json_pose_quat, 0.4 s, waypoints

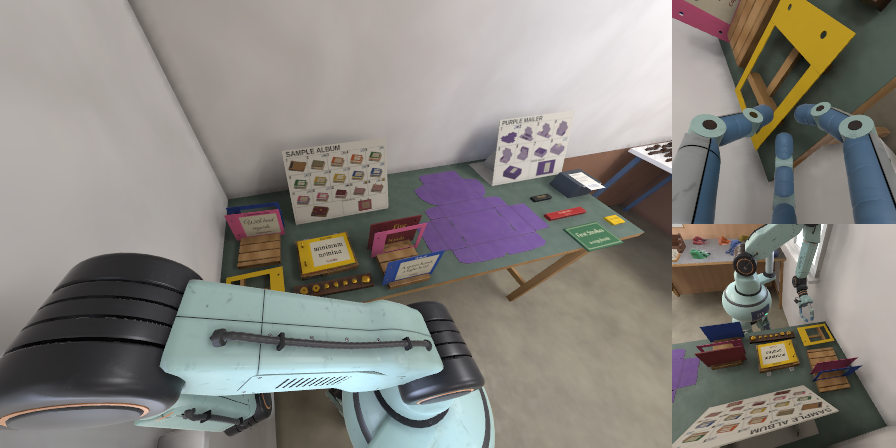R 347 183 58, 77 -33 -54, -50 21 -84, 24, tips 0 -20 147, 17 10 147, -17 10 146. Base. Head -43 50. Camera 27 156 731, 47 -45 -76, -69 -73 0
{"arm": {"position": [0.347, 0.183, 0.058], "rotation": [0.263, -0.484, 0.732, -0.400], "gripper": 0.024, "thumb": [0.000, -0.020, 0.147], "index": [0.017, 0.010, 0.147], "middle": [-0.017, 0.010, 0.146]}, "base": [0.000, 0.000, 0.000], "head": [-0.757, 0.865]}

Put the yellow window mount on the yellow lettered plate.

{"arm": {"position": [0.349, 0.182, 0.063], "rotation": [0.275, -0.452, 0.759, -0.380], "gripper": 0.050, "thumb": [0.000, -0.038, 0.147], "index": [0.032, 0.019, 0.147], "middle": [-0.032, 0.019, 0.146]}, "head": [-0.755, 0.865]}
